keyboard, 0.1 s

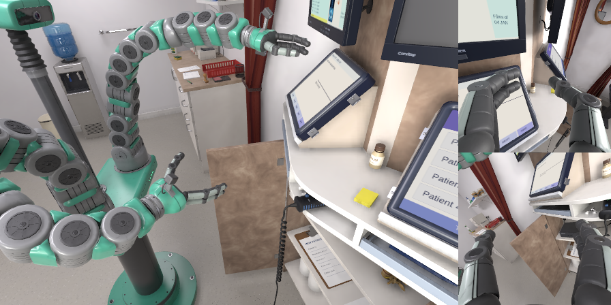R -111 407 528, 58 7 81, 74 38 -56, 126, tips 0 -75 146, 12 74 147, -12 74 147. L 180 163 734, 79 18 -58, -60 0 -80, 46, tips 0 32 145, 12 -31 146, -12 -31 146. Camera 878, -4 55 83, 100 8 0

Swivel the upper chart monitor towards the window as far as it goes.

L> d5 r4 s6 q1
